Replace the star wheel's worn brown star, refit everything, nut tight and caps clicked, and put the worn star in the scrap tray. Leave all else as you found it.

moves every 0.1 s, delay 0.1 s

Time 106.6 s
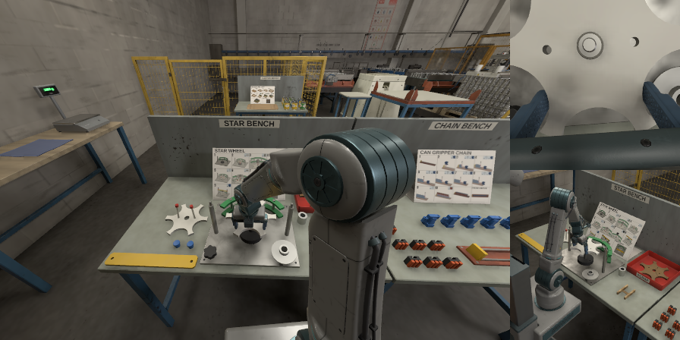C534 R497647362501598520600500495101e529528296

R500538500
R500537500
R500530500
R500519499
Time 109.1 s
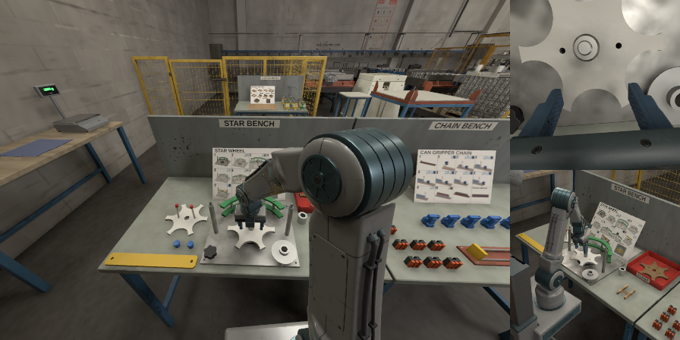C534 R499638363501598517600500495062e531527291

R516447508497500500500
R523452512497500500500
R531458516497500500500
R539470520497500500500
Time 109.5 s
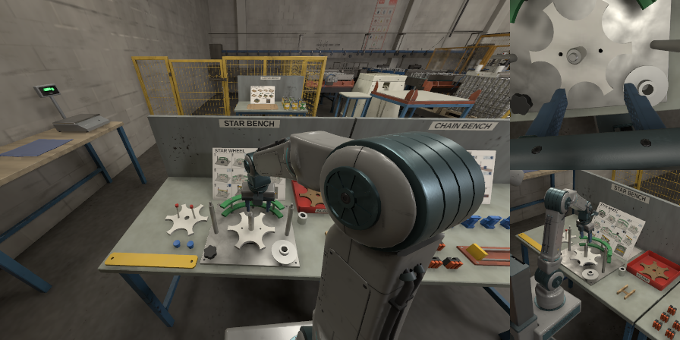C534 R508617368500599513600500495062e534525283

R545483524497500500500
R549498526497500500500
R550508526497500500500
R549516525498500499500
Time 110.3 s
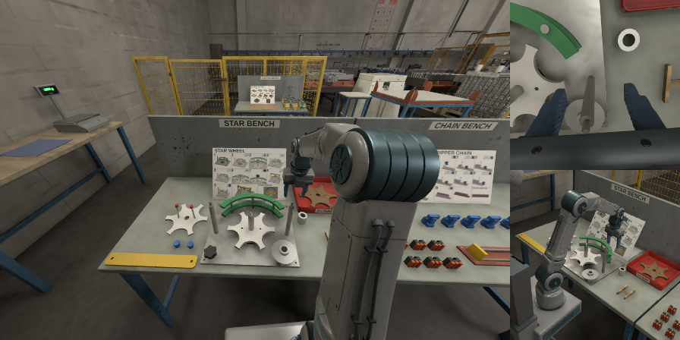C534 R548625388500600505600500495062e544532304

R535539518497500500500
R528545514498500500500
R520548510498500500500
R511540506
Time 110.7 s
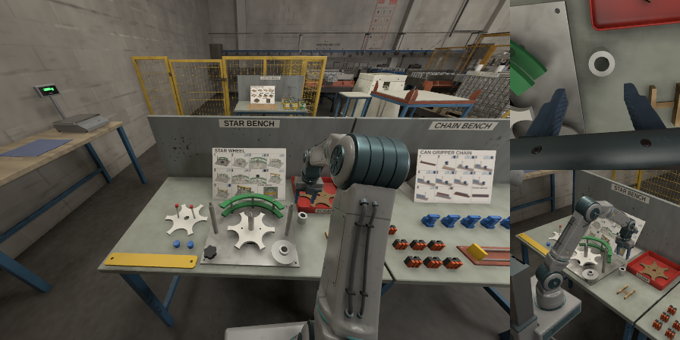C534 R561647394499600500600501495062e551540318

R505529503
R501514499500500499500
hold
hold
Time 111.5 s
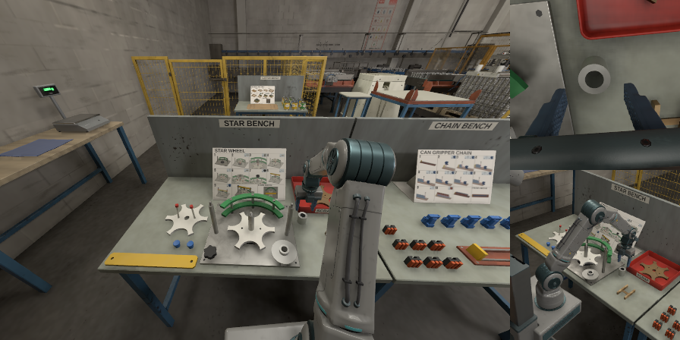C534 R561655394500600500600500495062e553544323

R501526500e504510512
R499525500
R499520499
R500514500
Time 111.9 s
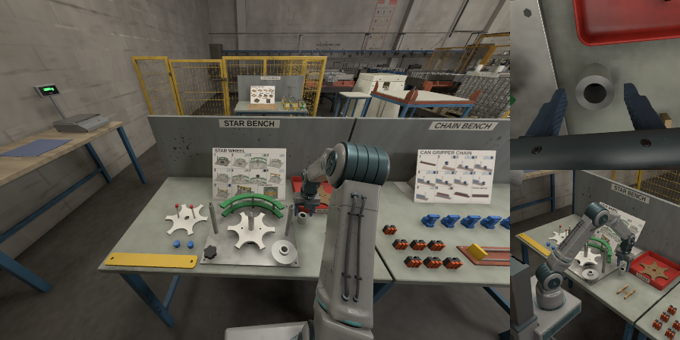C534 R561665394500600500600500495062e554548328

R500508500
R500503500
hold
R501499500500500500469
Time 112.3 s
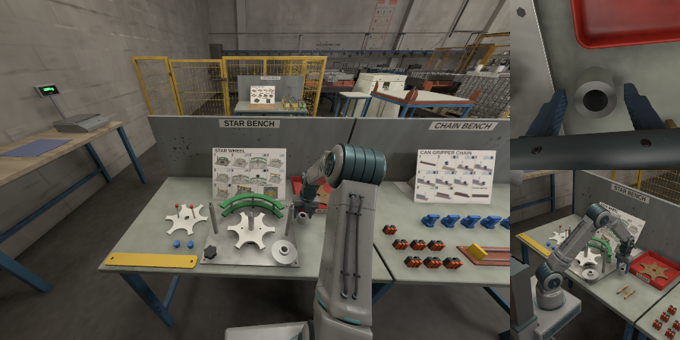C534 R561666394500600500600500495062e554549329

hold
hold
R500500500
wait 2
R500489500
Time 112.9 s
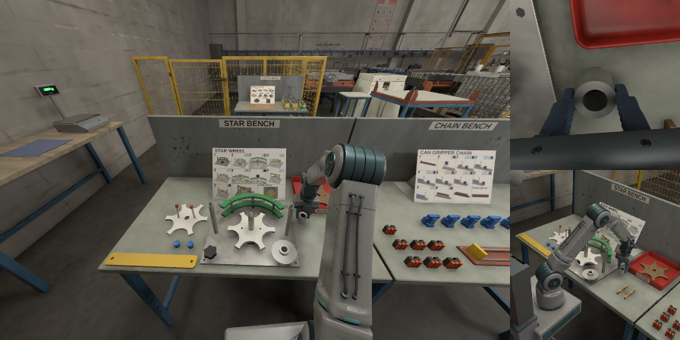C534 R561666394500600500600500495043e554549329

R500478500
R498466499
R493459498
R481456494
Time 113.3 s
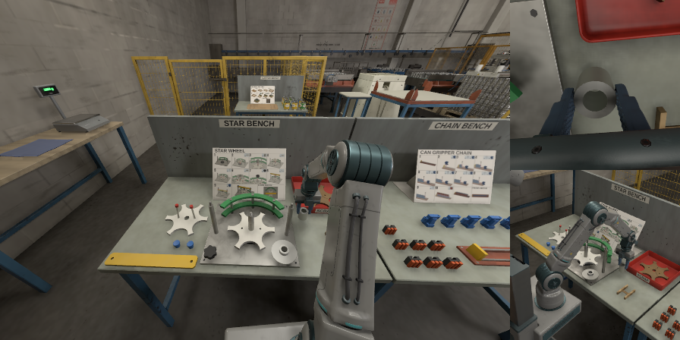C534 R559651394500600500600500495043e552544322

R470457490
R462460488
R459462487
R457464487
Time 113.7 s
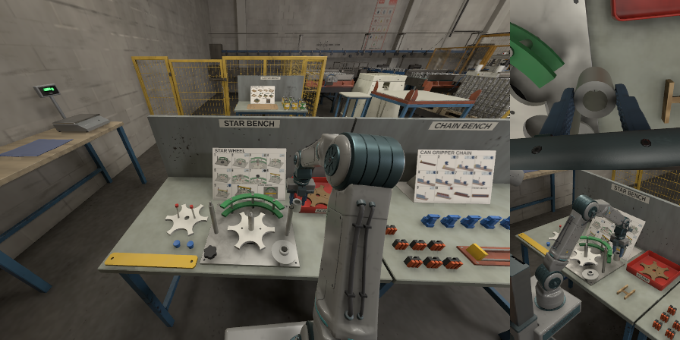C534 R545636390500600500600500495043e544535312

R456465486
R456466486
R456468486
R454470486
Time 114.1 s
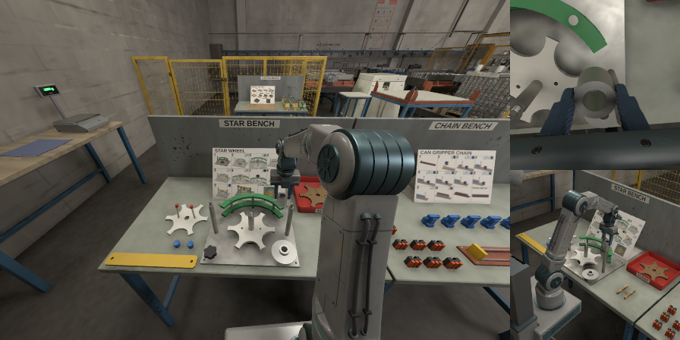C534 R526621384500600500600500495043e538531302

R452473486
R451481486
R453493486
R462512488
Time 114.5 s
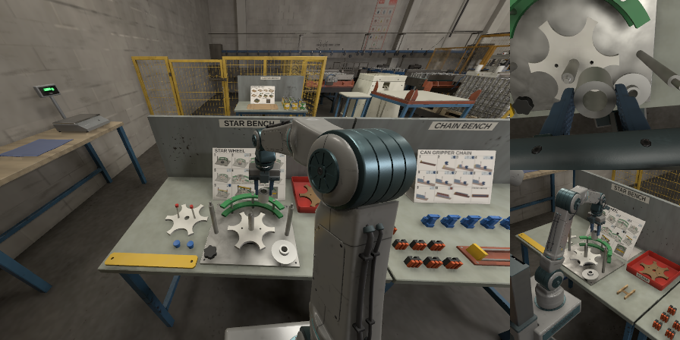C534 R506613378500600500600500495043e532529298

R473529491
R485537496
R494537499500500501500
R499528500
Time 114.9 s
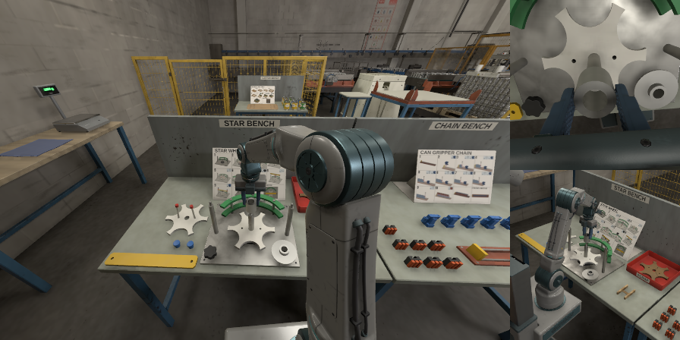C534 R498629375500600500600500495043e530531303

R501519499
R501513499
R500510500
R500506500
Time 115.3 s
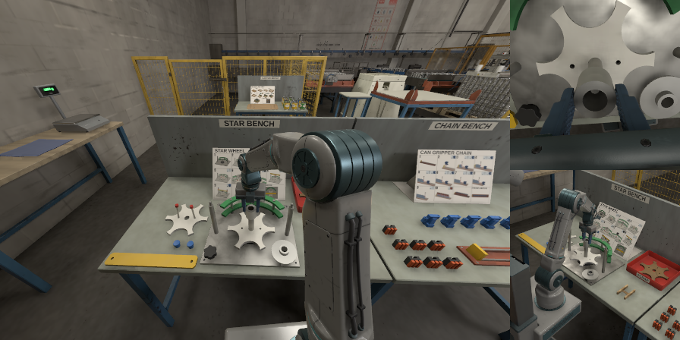C534 R498634375500600500600500495043e529532305

hold
hold
hold
R501508500
R501518500
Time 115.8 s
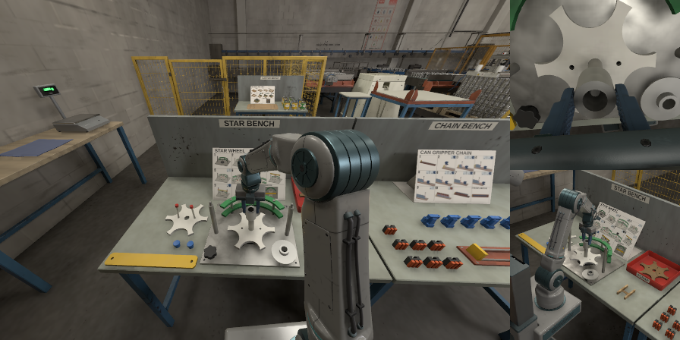C534 R498635375500600500600500495043e529533306

R500529500
R500535500
R500533500
R500526500
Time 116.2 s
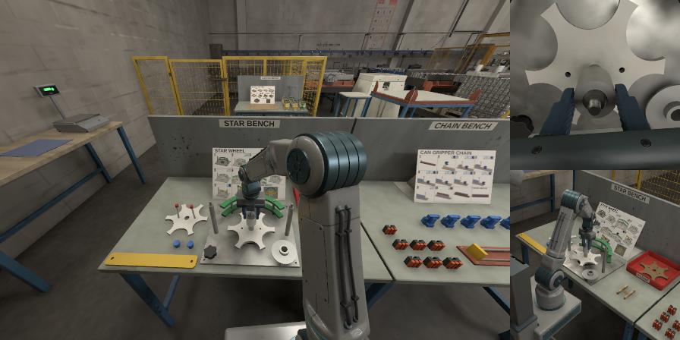C534 R498648375500600500600500495043e528536313

R500516500e502506510
R500509500
hold
hold
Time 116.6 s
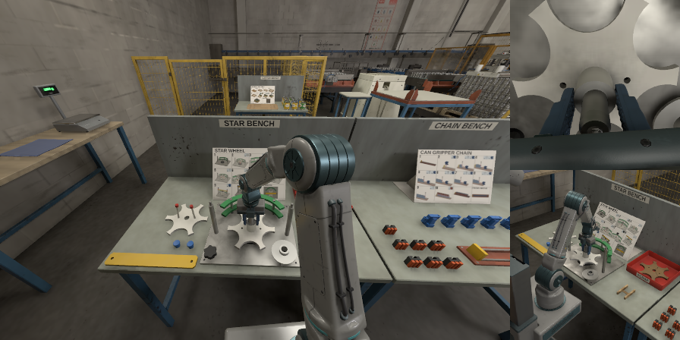C534 R498654375500600500600500495043e528538316

R500502500500500500514
hold
hold
hold
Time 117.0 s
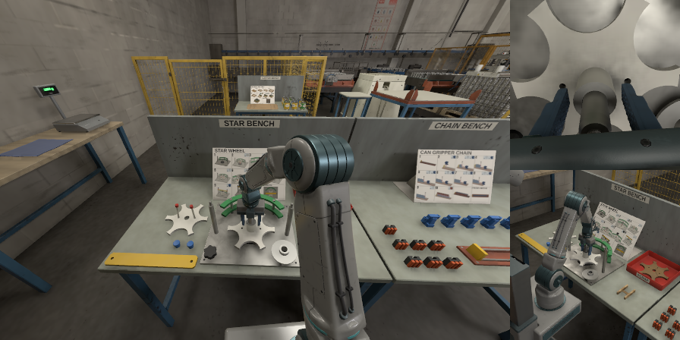C534 R498655375500600500600500495057e528538316

hold
hold
R500489500
R500477500
R499463500501500500500
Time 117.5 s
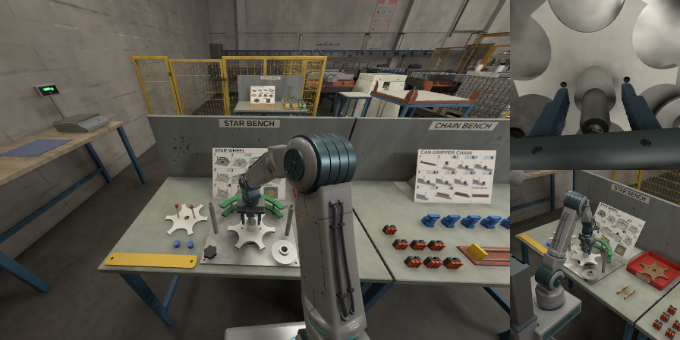C534 R498648375500600500600500495057e528536313

R496453501502500500540
R489448501502500500540
R482448502502500500540
R472453504502500500517
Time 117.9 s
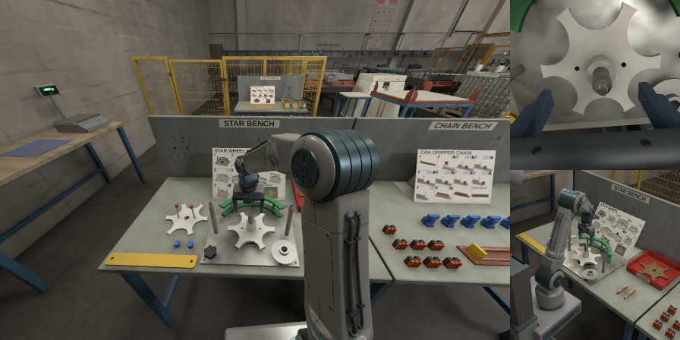C534 R492626376500600504600500495110e529531303

R463460504503500500500
R455470505503500500500
R450478506503500500500
R446488507502500500500
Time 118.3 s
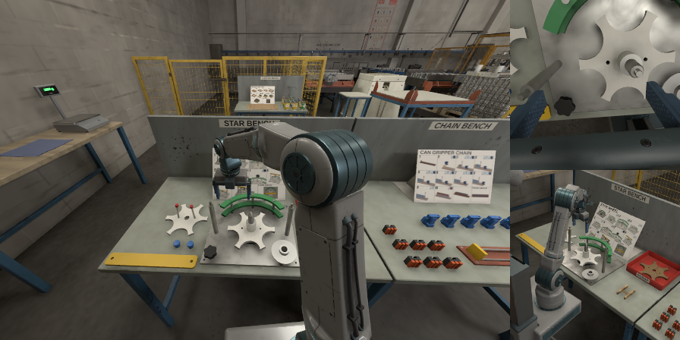C534 R472614379500600508600500495110e523532304

R445495506502500500500
R444501506503500500500
R444504507503500500500
R445509507503500500500
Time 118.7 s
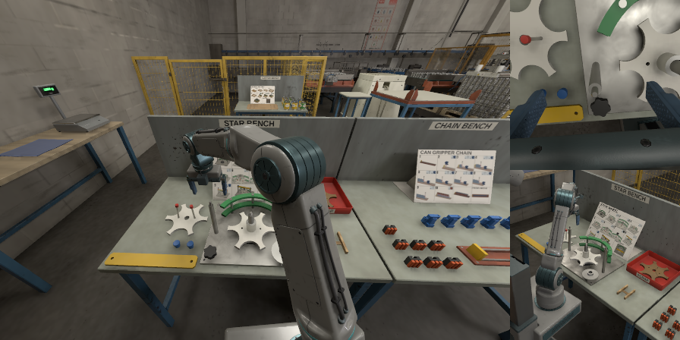C534 R448614382501599511600500495110e511540313

R446513507503500501500
R448518506503500501500
R450524506503499500500
R455533505503499500500
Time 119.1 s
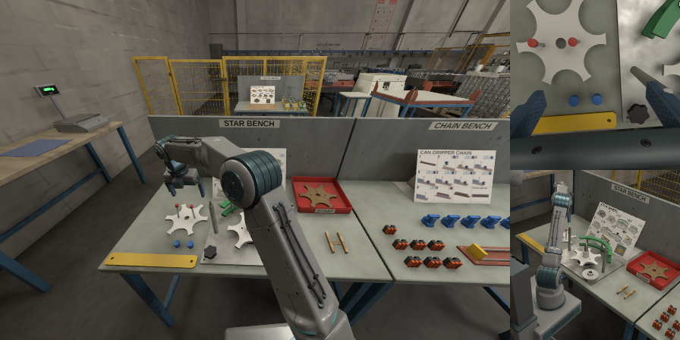C534 R426623384501599515600499496110e495551319

R462540505503500500500
R472545504503500501500
R481548503503500501500
R490540502503500501500e491515507
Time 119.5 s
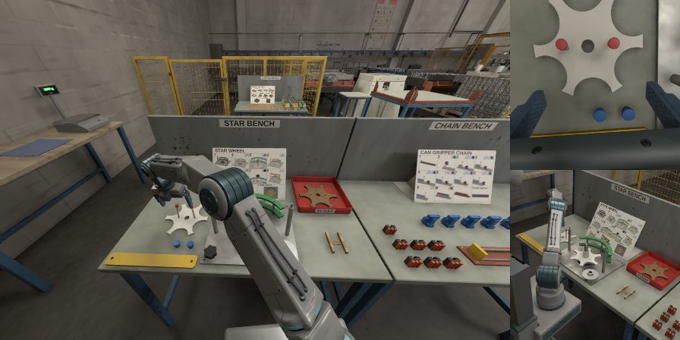C534 R415640385501598519600500496110e484563323

R496529501
R500515500
hold
hold
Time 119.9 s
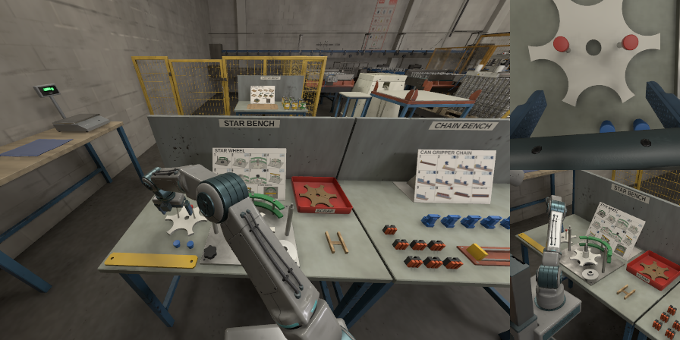C534 R414648386501598520600500495110e483566325

hold
R501510501
R501522500500499500500
R501537500
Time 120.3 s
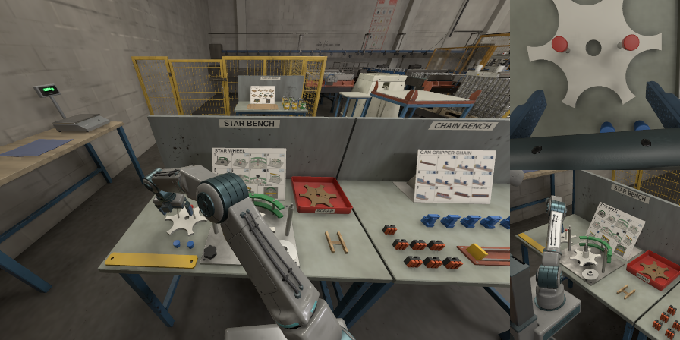C534 R415654386500598520600500496110e482567325

R500545500
R500542500
R500532500
R500521500
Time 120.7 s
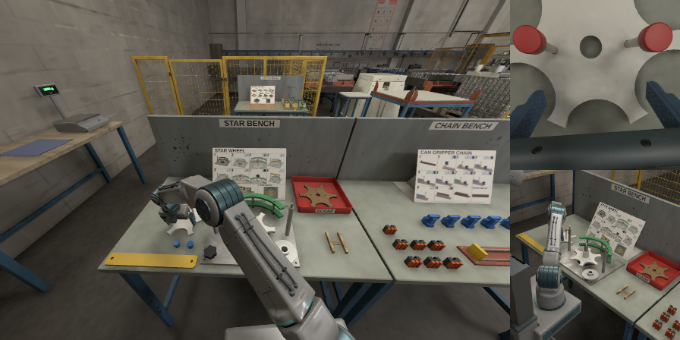C534 R415670386501598520600500496110e479574328

R500513500
R500506500
hold
hold
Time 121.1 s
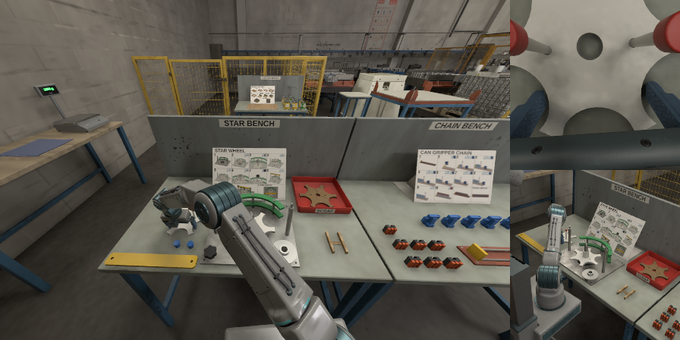C534 R415673386500598520600500496110e478576328

R500500499
hold
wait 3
R500500500500500500480
hold
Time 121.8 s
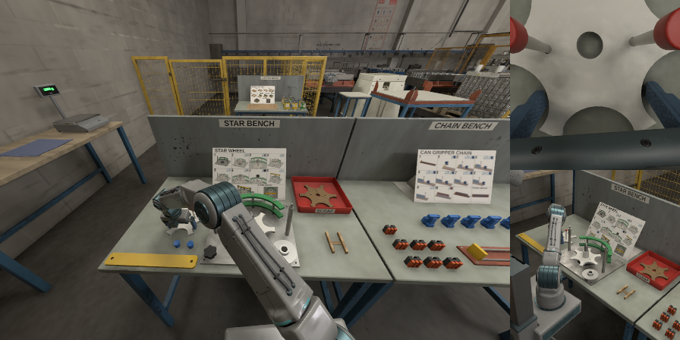C534 R415673386500598520600500496110e478576328

hold
hold
hold
hold
R500489500
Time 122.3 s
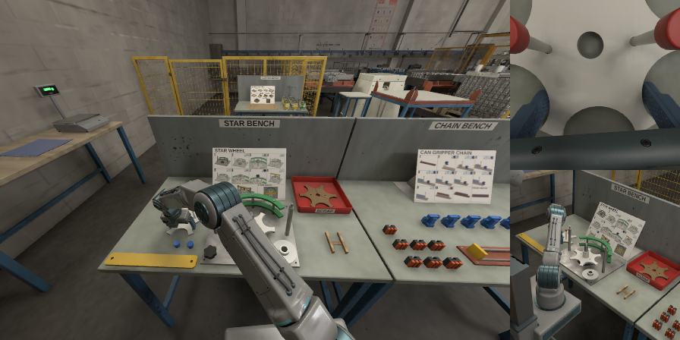C534 R414673386500598520600500496101e478576328

R500477500
R500462500501500500500
R500455500
R500451500
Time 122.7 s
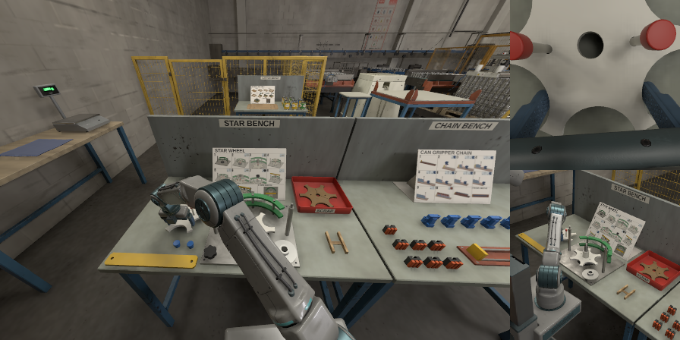C534 R414660386500598521600500496101e481570326

R502450499
R506448498
R511445497e516476492
R519445495
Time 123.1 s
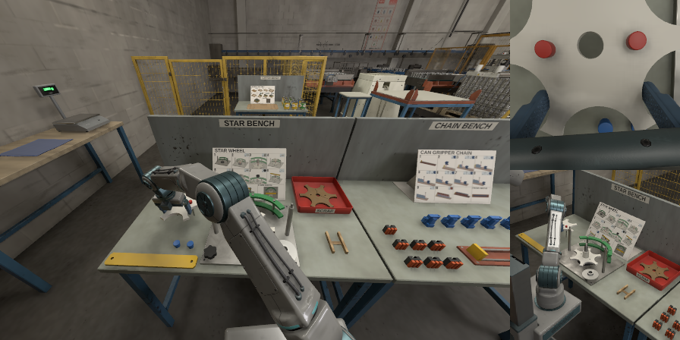C534 R416641385500598520600500496101e486560322

R527448494
R533453491
R538457490
R542462488
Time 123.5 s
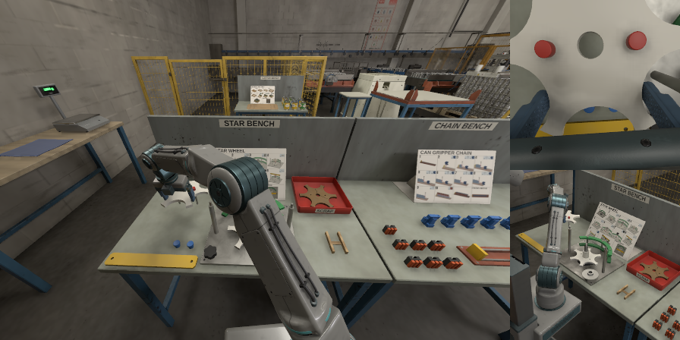C534 R428620382500598520600501496101e498547315

R546465487
R548469487
R550472487
R551476486
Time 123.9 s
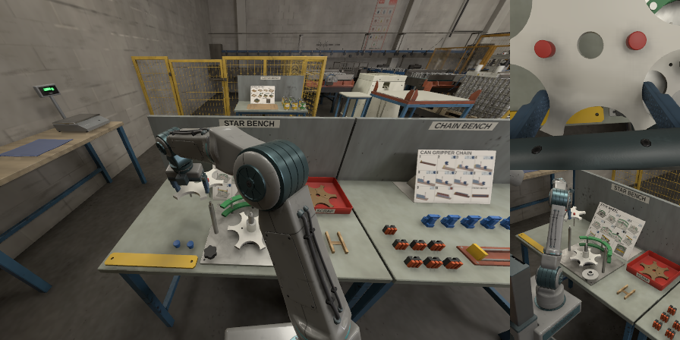C534 R447605376500598520600501496101e513534303

R553479485
R554484485501500499500
R555489486
R554500486
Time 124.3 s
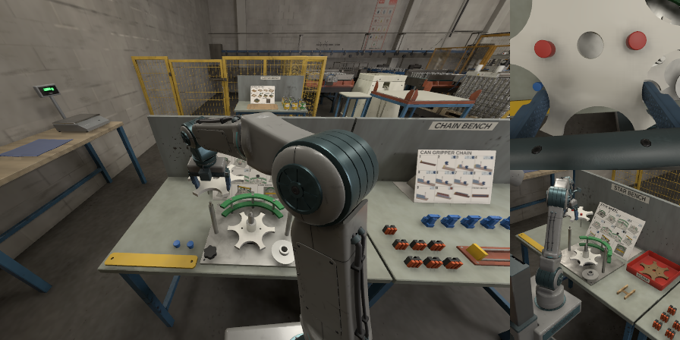C534 R470598370500598521600501496101e525526288

R553512486
R546527488
R537539491500501499500
R525548494
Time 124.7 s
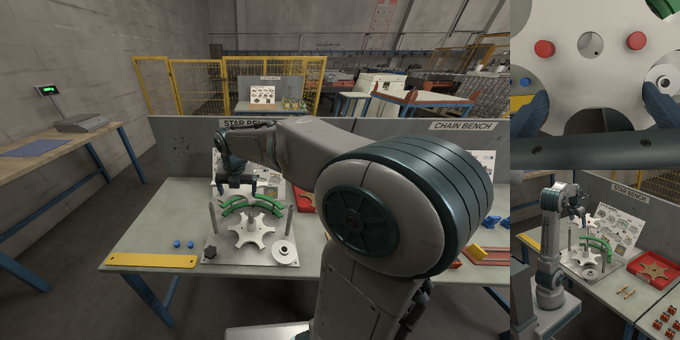C534 R492608364500598520600500496101e531524278

R516552496
R509553497
R504550498
R501537499
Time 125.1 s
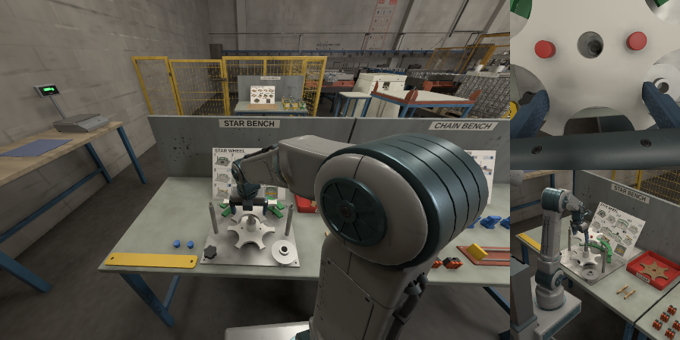C534 R497631362501598520600500496101e530525284

R500522500
R500508500
hold
hold
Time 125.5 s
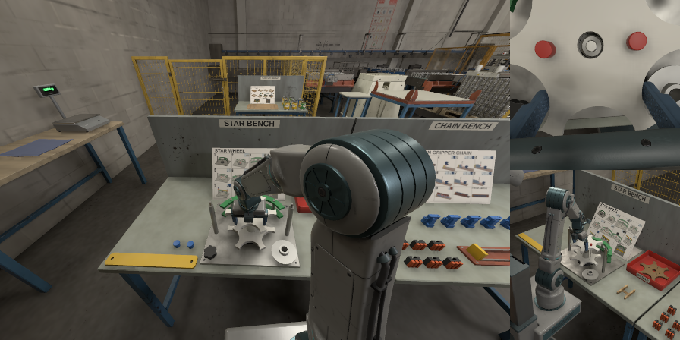C534 R497637362501598520600500496101e529526288

hold
hold
R501500500501500501500
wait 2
R500500500
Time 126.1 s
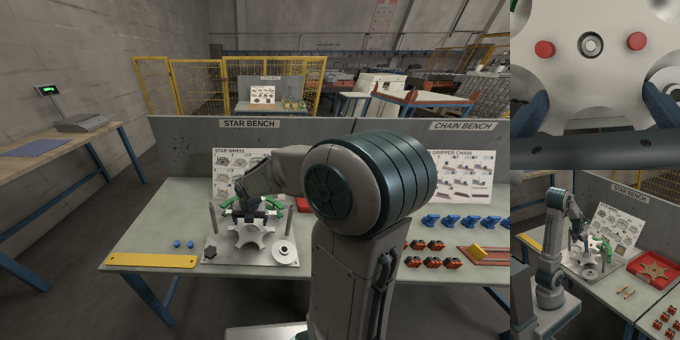C534 R497637362500598521600501496101e529526288

R500501500501500501500
R500503499
R501506499
R500509500
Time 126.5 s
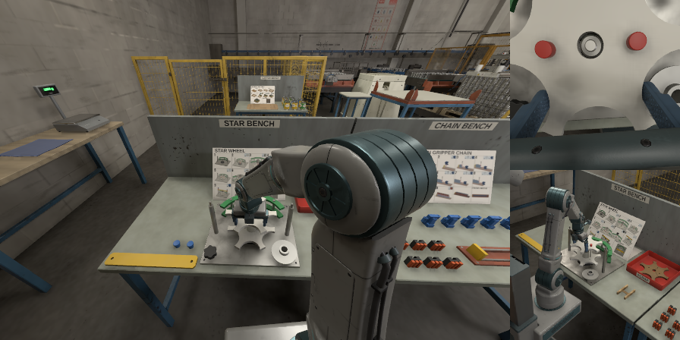C534 R497639362499598521600502496101e529526289

R500512500
R500514500
R500516500
R500517500
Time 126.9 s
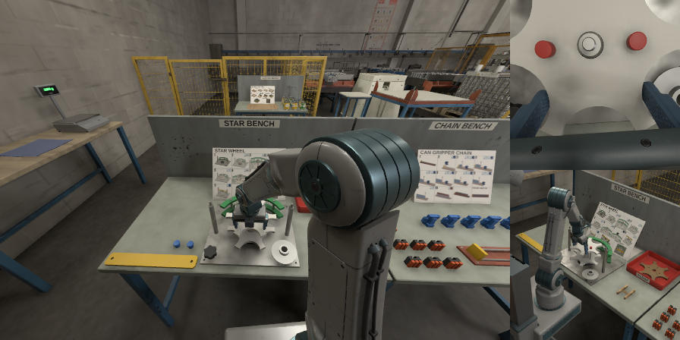C534 R497645362499598521600502496101e527528293

R500514500
R500508500
R500503500
hold
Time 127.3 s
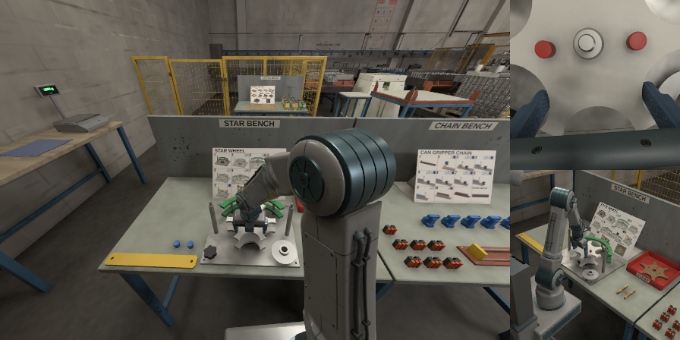C534 R497650362499598521600502495101e526529296

hold
R500500500500499500510
hold
hold
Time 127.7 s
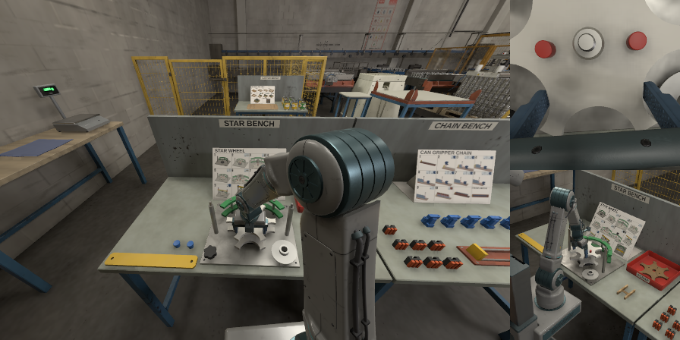C534 R497650362499598521600501496110e526529296

hold
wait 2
R501490500
R503479499499500500500
R513471495497501500500
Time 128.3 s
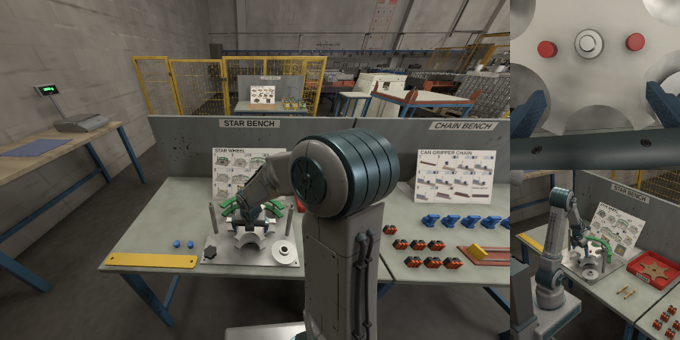C534 R498646362499598521600501496110e528528293

R525470491495501500460
R539475488494500500460
R548484484494500500460
R552496483493500499487
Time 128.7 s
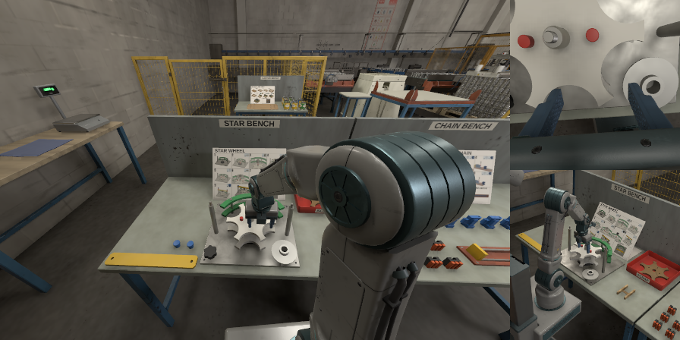C534 R516635356499599512600502495058e533525281

R551507483493500499500
R541525487493500499500
R529538490494500499500
R515538494495500499500
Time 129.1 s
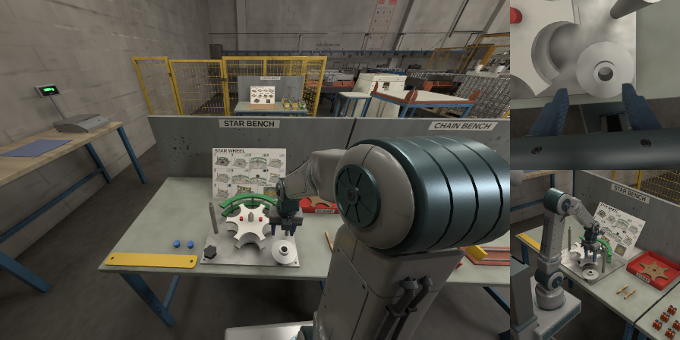C534 R531647350500600503600500495058e536525285

R506528497496500500500
R501514499
R500504500
hold
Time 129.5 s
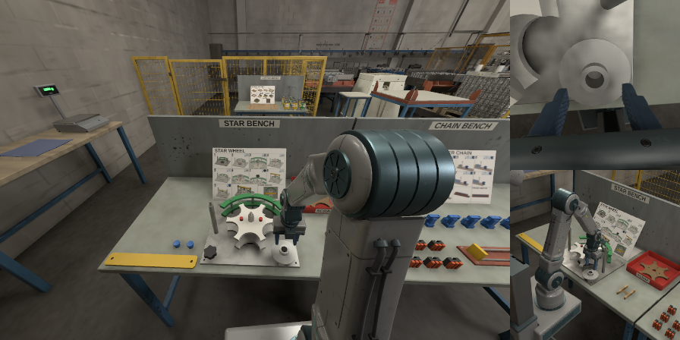C534 R532652350500600500600500495058e536527292

hold
R499510501
R499520501
R499525500
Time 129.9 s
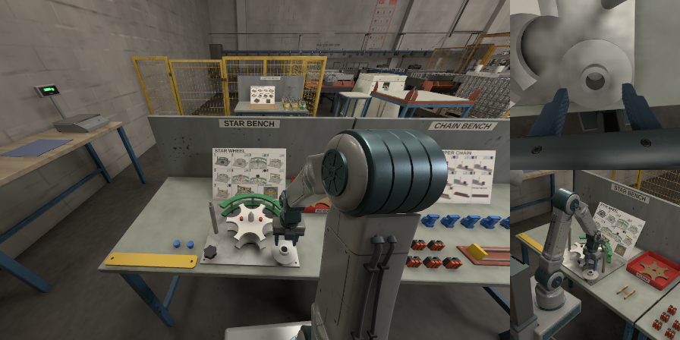C534 R532656350500600500600500495058e536528296

R500524499
R500520499
R500514500
R500507500
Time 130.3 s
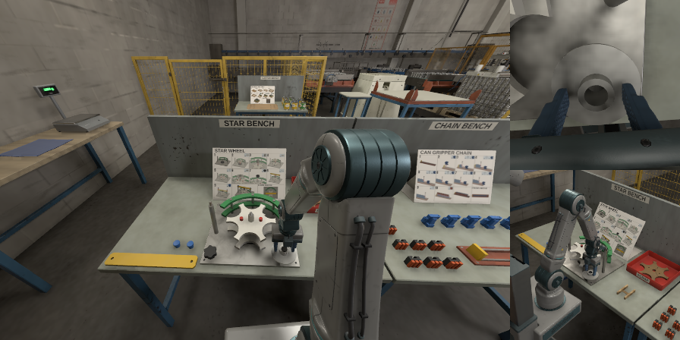C534 R531665350500600500600500495058e536531304

hold
hold
R500500500500500500470
hold
hold
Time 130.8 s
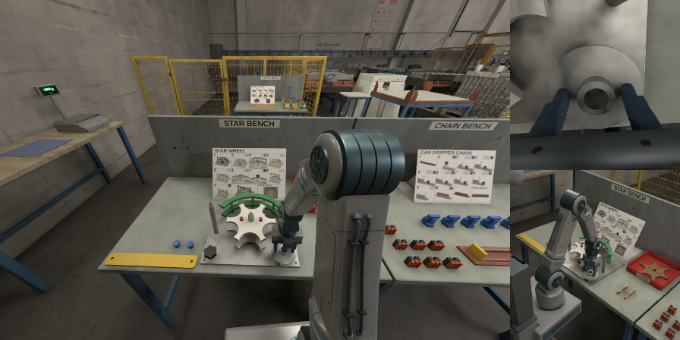C534 R531665350500600500600500495039e536531304

hold
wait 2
R500491500
R501480500
R501467501
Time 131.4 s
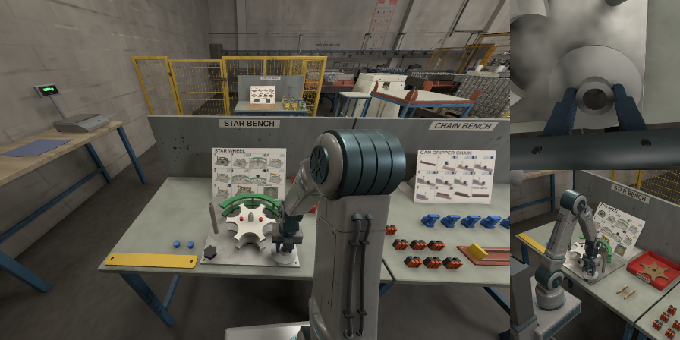C534 R531663350500600500600500495039e536530300

R500458501
R496452502
R492450505
R487451510
